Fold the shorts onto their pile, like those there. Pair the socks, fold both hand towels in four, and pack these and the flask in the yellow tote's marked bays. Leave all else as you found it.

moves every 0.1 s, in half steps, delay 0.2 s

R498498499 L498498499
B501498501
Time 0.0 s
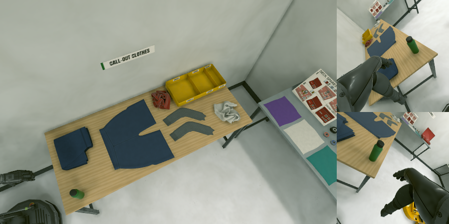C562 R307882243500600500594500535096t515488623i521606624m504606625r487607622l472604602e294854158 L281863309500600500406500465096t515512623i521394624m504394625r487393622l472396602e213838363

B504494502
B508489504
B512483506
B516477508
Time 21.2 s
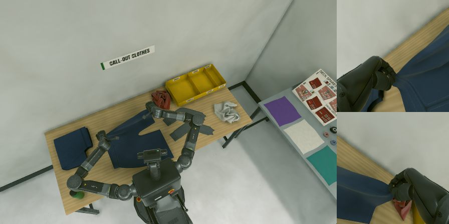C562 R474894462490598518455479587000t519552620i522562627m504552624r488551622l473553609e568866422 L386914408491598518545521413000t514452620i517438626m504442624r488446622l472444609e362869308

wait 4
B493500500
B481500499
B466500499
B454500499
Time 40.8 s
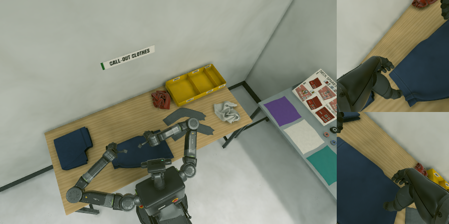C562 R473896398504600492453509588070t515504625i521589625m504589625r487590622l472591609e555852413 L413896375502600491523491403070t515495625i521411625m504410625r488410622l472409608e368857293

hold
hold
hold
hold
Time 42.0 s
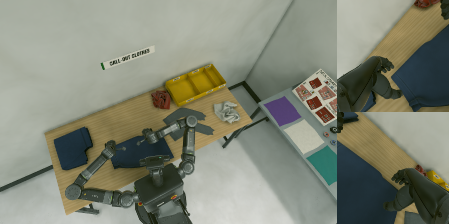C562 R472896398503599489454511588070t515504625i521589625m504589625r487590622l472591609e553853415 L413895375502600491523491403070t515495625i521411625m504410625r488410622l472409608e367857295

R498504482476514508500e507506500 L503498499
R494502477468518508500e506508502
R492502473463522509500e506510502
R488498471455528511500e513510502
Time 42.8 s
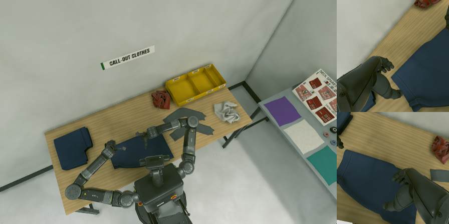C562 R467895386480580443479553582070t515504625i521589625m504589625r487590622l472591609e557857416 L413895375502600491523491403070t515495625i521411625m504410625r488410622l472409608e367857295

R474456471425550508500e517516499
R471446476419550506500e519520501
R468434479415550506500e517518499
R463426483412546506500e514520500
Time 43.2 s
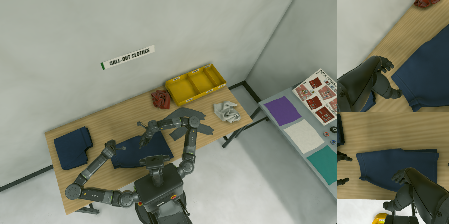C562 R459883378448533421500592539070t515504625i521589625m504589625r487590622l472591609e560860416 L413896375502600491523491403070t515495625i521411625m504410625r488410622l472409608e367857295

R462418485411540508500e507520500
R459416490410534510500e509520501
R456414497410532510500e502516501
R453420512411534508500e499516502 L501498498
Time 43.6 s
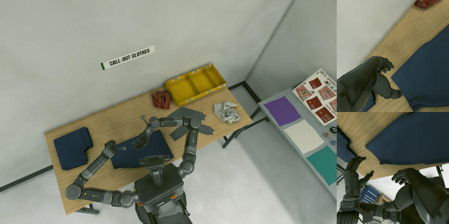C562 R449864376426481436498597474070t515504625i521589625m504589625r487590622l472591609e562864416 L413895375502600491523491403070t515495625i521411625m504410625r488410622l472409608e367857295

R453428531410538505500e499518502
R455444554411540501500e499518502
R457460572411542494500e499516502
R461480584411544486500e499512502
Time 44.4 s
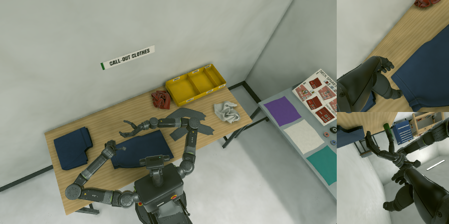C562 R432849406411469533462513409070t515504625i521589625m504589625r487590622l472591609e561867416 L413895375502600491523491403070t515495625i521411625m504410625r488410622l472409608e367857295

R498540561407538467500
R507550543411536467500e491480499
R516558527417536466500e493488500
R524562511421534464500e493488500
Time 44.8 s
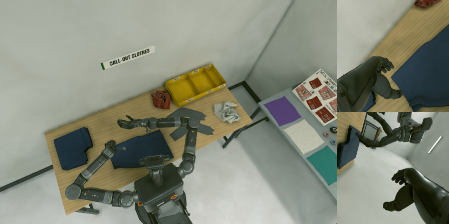C562 R431860422424524561435468432070t515504625i521589625m504589625r487590622l472591609e560863416 L413895375502600491523491403070t515495625i521411625m504410625r488410622l472409608e367857295

R530562498425532465500
R535558487432530465500
R539554478438528464500
R542546470444526465500
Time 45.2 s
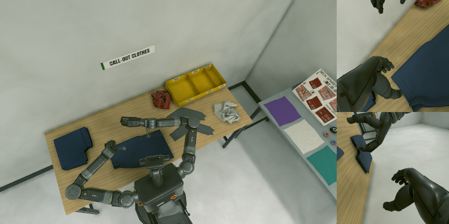C562 R439877421455577545411462476070t515504625i521589625m504589625r487590622l472591609e559861416 L413895375502600491523491403070t515495625i521411625m504410625r488410622l472409608e367857295

R542540466450522467500
R542534463458520470500
R539526466464518471500
R537520467469514475500
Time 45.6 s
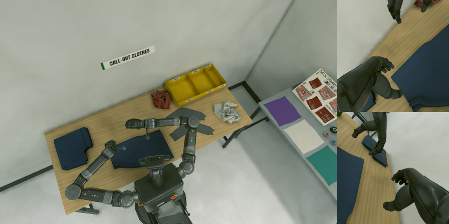C562 R447886414478595523403478499070t515504625i521589625m504589625r487590622l472591609e558858416 L413895375502600491523491403070t515495625i521411625m504410625r488410622l472409608e367857295

R533514472474512478500
R528510476481510482500
R519504482486506486500
R514502486489504491500
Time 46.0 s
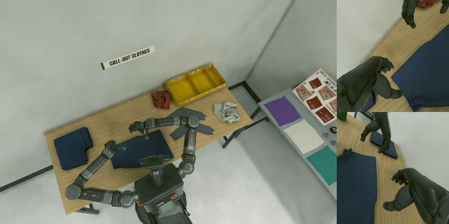C562 R455890407497600503401496512070t515504625i521589625m504589625r487590622l472591609e558856415 L413895375502600491523491403070t515495625i521411625m504410625r488410622l472409608e367857295

R507500493
hold
hold
R495498497500498500500i500499500r500499500l501500500 L500498493500506500500i500501500r500501500
R489498495501494498500t500505500i500497500m500498500r500498500l500499500 L499498487503512499500t500495500i500503500m500502500r500502500l500501500
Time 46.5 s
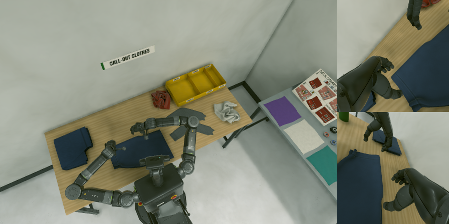C562 R457890406500600500401500513070t515504625i521589625m504589625r487590622l472591609e557856415 L413895375502600491523491403070t515495625i521411625m504410625r488410622l472409608e367857295

R479500491501492498500t500501500i500499500 L497500483503518499500t500499500i500501500
R473500490500490500500t500505500i500497500m500498500r500498500l500499500 L496500481503524499500t500495500i500503500m500502500r500502500l500502500
R467502488500488500500t500512500i500492500m500496500 L495502475503528499500t500488499i500508500m500504500
R464504488501486498500t500500499i500499500m500499500r500498500l500498501 L495502475504530498500t500501500i500501500m500501500r500502500l500502501
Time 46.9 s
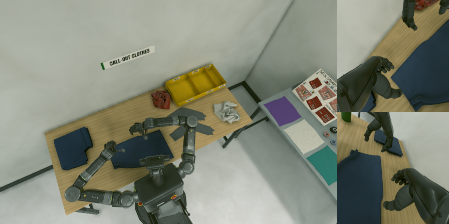C562 R452891405501600500400501508066t515507625i521587625m504587625r487588622l473590609e553856416 L412896372501600492510492401065t515493625i521413625m504412625r488412622l473410609e366859289

R462506485499484497500t500497500i500501500m500499500e458500501 L495504475504532498500t500503500m500501500
R462508485500486500500t500496500i500502500m500499500r500498500l500498500e455498499 L495506475504532498500t500504500i500498500m500502500r500502500l500502500
R461508483500486500500l500498500 L496508478504532498500l500500499
R461510483501486498500t500502500i500498500m500498500r500498500l500500499 L497510479504532498500t500498500i500502500m500502500r500502500l500501500
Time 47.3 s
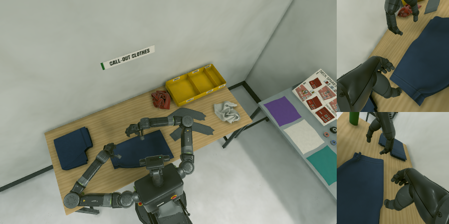C562 R445892402502600500400502498062t515509624i521585625m504586625r487586622l473588610e544856416 L411897368501600495490495401061t515491625i521415625m504414625r488414622l473412609e366863280

R458512484501486498500t500505500i500497500r500498500l500499500 L496510481504532498500t500497500i500502500r500502500l500501500
R458514484500486500500t500501500i500498500m500498500l500498500 L496512481504530498500t500490500i500505500m500502500r500503500l500503500
R457514481500486500500t500504500i500498500m500498500r500498500 L496514481504530498500t500498500i500501500m500501500
R456516480500486500500t501511499i500494500m500496500r500497500l500497500 L498514482503532499500t500492499i500506500m500504500r500502500l500502500
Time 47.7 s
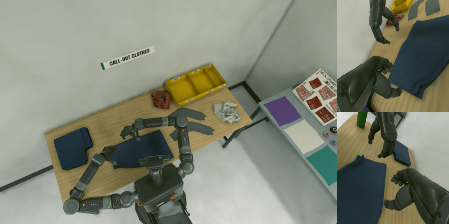C562 R436895399503600501401503488057t515512625i521582625m504584625r487584622l473586609e533858416 L409899364501600497467498406057t515488625i521417625m504416625r488416622l473414609e366866273

R454518479501486498500t500501500i500499500m500499500 L498514482504532501500t500503500i500501500m500502500
R454518479501486498500t500507499i500495499m500496499r500497500l500498500 L497518483506532499500t500502500i500501500m500502500r500502500l500502500
R454520479500486500500t499496500i500501500m500499500e448510485 L497518486504532498500m500501500l500502500
R454522479500486500500t500498500i500499500m500498500r500498500l500498500 L499518487504532498500t500499500i500501500m500503500r500503500l500503500
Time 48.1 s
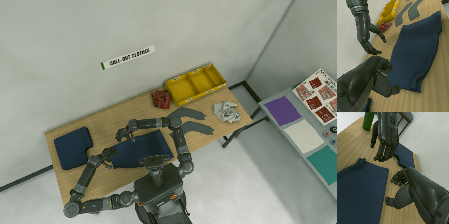C562 R425899394505600501403505476047t515517624i521578625m504580625r488581622l473582609e521861413 L408904360502600501444502417050t515485624i521421625m504419625r488419622l473417609e367869269

R454522479500486500500 L499520487503530499500t500496500i500502500m500501500
R452522475500486500500t500500501m500498500r500498500l500498500 L499520487503530499500t500498500m500502500
R451524477501486498500t500504500i500498500m500499500 L498522489504530498500t500496500i500502500
R449530476501488498500t500501500i500499500 L499526490504528498500t500501500i500501500
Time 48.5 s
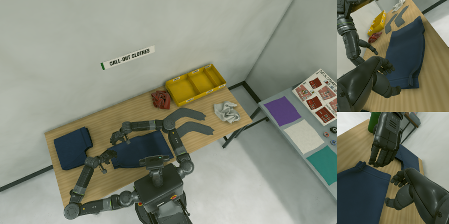C562 R414904390505600501406505466048t515516624i521578625m504578625r488579622l473580609e510864409 L407908357503600502427504432046t515483624i521422625m504421625r488421622l473420609e367870268

R449540476502490501500 L499532490501522498500
R448550473502492501500i500501500 L500540493500518500500i500499500
R450554474501492498500e444526458 L500542493500516500500e499504504
R453554476501492498500e445524456 L502542494501514498500e502502504
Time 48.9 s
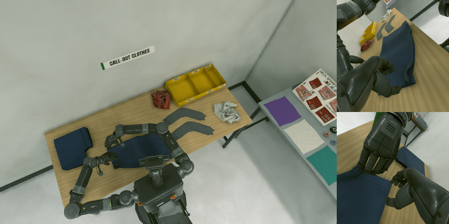C562 R404912385506600502409507459045t515517624i521577625m504578625r488578622l473580609e498870402 L406914355505600503417506445046t515483624i521423625m504422625r488421622l473420609e367873268

R463544480502494501500 L501532496501510498500
R472532484 L501524498500508500500
R487516491502498501500 L503512499
hold
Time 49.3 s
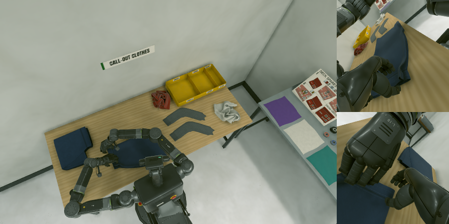C562 R394923381507600503411508455046t515517624i521577625m504578625r488578622l473580609e488874394 L406923354507600503412507453046t515484624i521422625m504422625r488421622l473420609e367873269

hold
hold
hold
L501498498
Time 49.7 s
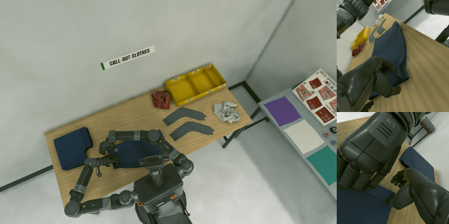C562 R393924380507600504411508454046t515517624i521577625m504578625r488578622l473580609e488875393 L406924355506600503411507454046t515484624i521422625m504422625r488421622l473420609e367873270

R503496502
hold
hold
hold
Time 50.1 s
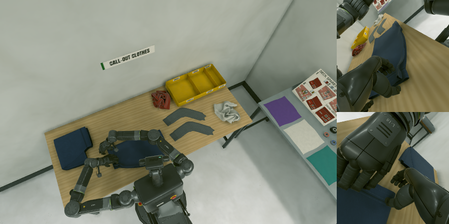C562 R393924380507600504411508454046t515517624i521577625m504578625r488578622l473580609e488875393 L406924354506600503411507454046t515484624i521422625m504422625r488421622l473420609e367873270

R504502498 L502502504
R503508499 L500508507
R504518501 L498516511
R504522501 L499522512
R504524501 L503526507
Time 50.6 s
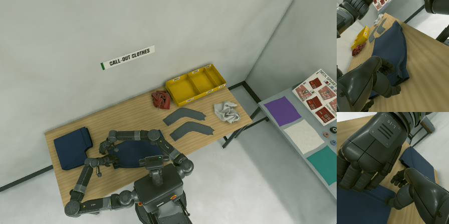C562 R393925380507600504411508454046t515517624i521577625m504578625r488578622l473580609e488876393 L406926356506600503412507454046t515484624i521422625m504422625r488421622l473420609e366874271

R504524501 L502524501
R503520499 L501520498
R503512499 L503514499
R503504499 L503508499
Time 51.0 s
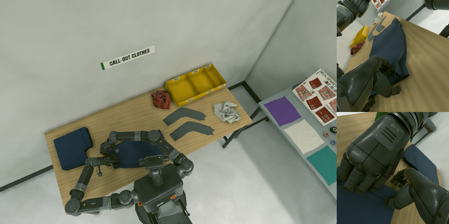C562 R393932381507600504411508454046t515517624i521577625m504578625r488578622l473580609e488879393 L405931357506600503412507454047t515484624i521422625m504422625r488421622l473420609e366875272

R503504499
Rt500499500 L501508498t500499500
hold
Rt500502500i500498500m500498500r500498500l500498500 Lt500497500i500502500m500502501r500503500l500502500
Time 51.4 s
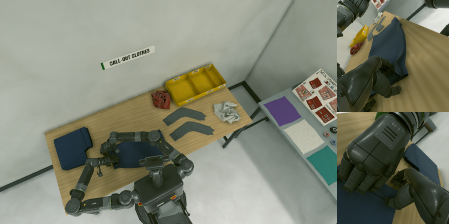C562 R393932381507600504411508454046t515516624i521577625m504577625r488578622l473580609e488880393 L405932357506600503412507454046t515484624i521423625m504423625r488422622l473420609e366876272

R504504501t500506500m500499500r500495500l500495500 L503508499t500494499i500503499m500501500r500506500l500506500
R506504502t501515498i500493500m500497500l500495500 L504508501t501485498i500508499m500503500
R506504502t502527494i500486498m500494499r500496500 L506510502t502473494i500514498m500507499r500504500l500504500
R506506502t503530491i500484497m500491498r500497500l500497500 L504508501t502473492i500516497m500508499r500503500l500503500
R504504501t502526491i500487497m500491498r500495500l500495500 L504508498t502479493i499516497m500509499r500505500l500505500
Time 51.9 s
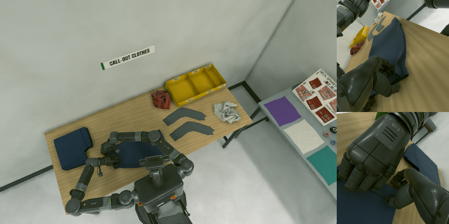C562 R394932381507600504411508454023t516532622i521567624m504572625r488572622l472574609e488880393 L407932358507600504411508454019t516464621i521431624m504428624r488428622l472426609e366876273

R504502501t501510497i500494499m500494499r500493500l500493500 L504508498t500494499i500510499r500506500l500506500
R506500502t499496503i500500501m500498501r500494499l500494500 L506508499499502502500t500504503i500503501m500503501r500506500l500506500
Rt499495503i500499501m500499501r500495499l500495500 L506508499t501507503m500502501r500506500l500506500
R508502503t499495503m500499501r500496500l500496500 L506508499t501506502r500505500l500505500
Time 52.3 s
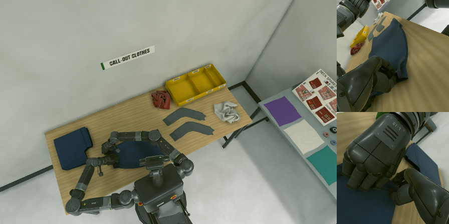C562 R395932381507600504411508454007t517543619i521563624m504566624r488566622l472568609e489880394 L407932358507600504411508454004t515456619i521439624m504435623r488434622l472432609e366876273

R508502503t500498502i500498500m500498500r500496500l500497500 L506508499t500503501m500501501r500504500
R509502504t500500501i500497500m500497500l500497500 L506508499t500501501l500502500
Rt500501500i500496499m500497500r500497500 L506508499t500497500i500500501m500500501
R508504503t501508498i500492498m500495499r500497500l500498500 L507508500t501489496i500504499m500502500r500502500l500501500
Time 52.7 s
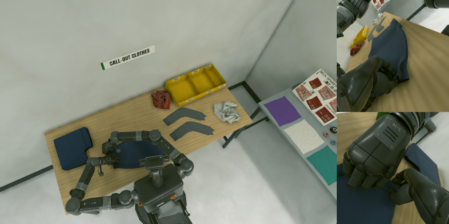C562 R395932382506600504411507454007t516542621i521563625m504564625r488562622l472563609e490880395 L408932358507600504411508455008t516463622i520442623m504438623r488439622l472437609e366876274

R508504503t501510496i500490497m500494498r500497500l500498500 L508508498t502481492i500508497m500504499l500501500
R509504504t502515494i499488496m500494498 L508508498t504476489i500511496m500506499r500502500l500502500
R509504504t502518491i499485495m500493498r500497500l500498500 L508508498t505476488i500511496
R509504504t503523487i499482493m500492497 L508508498t505474486i499513495m500506499r499502500l500502500
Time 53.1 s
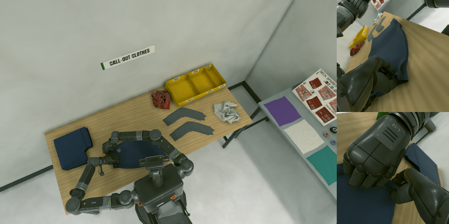C562 R396932382506600504411507454000t516545620i521561624m504560624r488559622l472560609e491880396 L408932359506600504411508455000t514458621i521444623m504442622r488441622l472439609e366876275

R508504506t503523487i499481493m501492497l500498500 L508508498t505473485i499515494m500506498r499502500l500502500
R508504506t503523487i499480492m501492497r500498499 L510508499t505472485m500506498r500502500
R510504507t503523487i500479492m501491497r500497499 Li499516494m500506498r500502500l501502500
Ri501478491m500491496l501498500 L510508499i498517493m500506498r500502500
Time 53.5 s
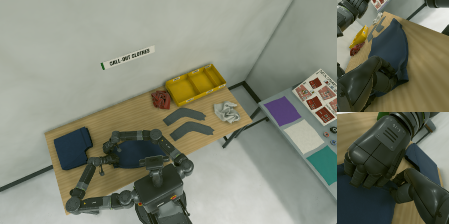C562 R397932382506600503411507454000t517548619i519561625m504558624r487558622l472558609e492880396 L409932359506600504411507455000t515457621i521444623m504444623r487443622l472441609e366876275

R508506506t503524486m500491496r500497500 Lt505471484m500507498r500502500l500502500
Ri497478491m500491496r500497500l500498500 Li500518493r500502500
hold
Rm501492497l500499500 Lt507470484l500501500
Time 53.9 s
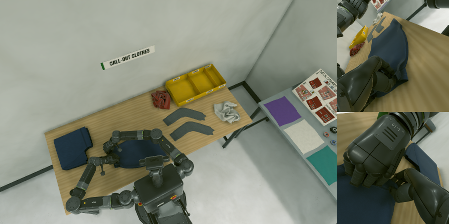C562 R398932383506600503411507454000t519550619i524560625m504556624r487555622l472556609e492880397 L410932359506600504411508455000t513457621i519444624m504445623r487445622l472444609e366876276

Rt502523487i496477491r500498500l500499500 L504510498i500519492m501507497r500502500
Rt502523486 Lt506469483l500502500
Ri496477490m500491496l500499500
Rt501524485i494477490r500498499l500499500 Lm500507498
Lr500501500
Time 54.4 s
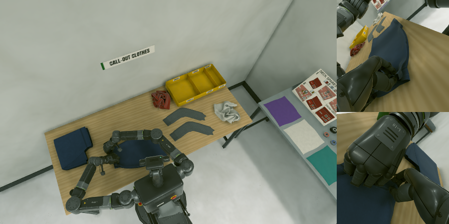C562 R398932383506600503411507454000t519549620i525560626m505555624r487553622l472555609e492880397 L410932360506600504411508455000t517457622i525444624m504446623r487447622l472445609e366876276

Rt500525485l500499500 Lt504469482
Ri488481492m500492496 Lm501506497l500501500
R505504503 L504510493
R507498504i493478490m501491496r500499500l500499500 L506502494i494519492
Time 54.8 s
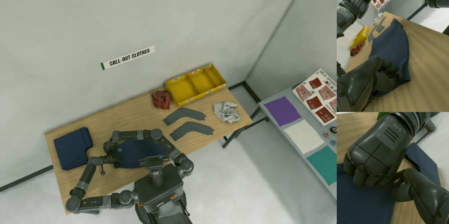C562 R398932382506600503411507454000t517551619i527558626m504554624r487552622l472554609e492880397 L410931360506600504411508454000t517457622i525444624m504447623r487448622l472446609e366876276

R506490509i501475489e503488502 L508494496
R508476510e506480506 L511480498t503468482m500507497
R512462508e509476508 L514466500i491515493r500501500
R516460508 L519462501i491515493
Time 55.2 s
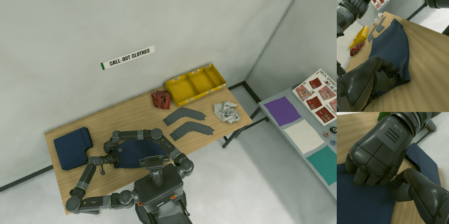C562 R399930383507600503412508454000t516551619i520560626m504555625r487552622l472553609e493878398 L410930360506600504411507454000t515454621i529448624m504445624r487448622l472447609e366876276

R515458510 L519460503m500510496r500502500l500501500
R517460511 L521460504i491516492
R518460512 L521462504t506471483i492517492
R521460512 L523464506
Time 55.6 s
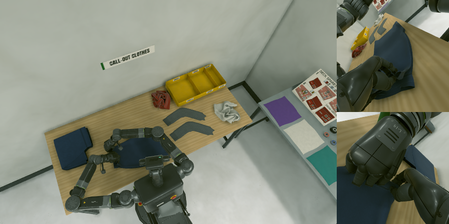C562 R402922384507600504411508454000t516551619i520560626m504555625r487552622l472553609e496874400 L413922361506600504411507455000t514453621i527448624m503445624r487449622l472448609e366874278

R523462513 L524464507m502511496
R519468511 L523470506i494518491l501501500
R515478510 L518478502
R510488507 L512488501i495519491
